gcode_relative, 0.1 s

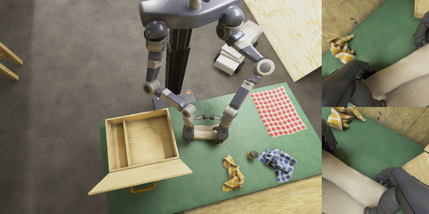R 536 -80 874, -9 17 -98, 95 -27 -14, 63, tips 15 8 125, 21 86 126, 4 86 125, -12 84 121, -27 83 111. L 579 76 875, -17 -10 -98, -96 26 14, 62, tips 15 -9 125, 21 -86 126, 4 -87 125, -12 -84 122, -27 -85 109. Base. Camera 774 -347 2060, -38 9 -92, 23 97 0

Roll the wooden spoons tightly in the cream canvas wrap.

T1 G91 G1 X0.0 Y0.0 Z0.0 A0.0 B0.0 C0.0 S56.1
T1 M100 (thumb) 0.0 4.7 0.2
T1 M100 (index) 0.0 -2.4 0.0
T1 M100 (middle) 0.0 -1.7 0.0
T2 G91 G1 X0.0 Y0.0 Z0.0 A0.0 B0.0 C0.0 S59.8
T2 M100 (thumb) 0.1 5.8 -0.2
T2 M100 (index) 0.0 -1.2 0.0
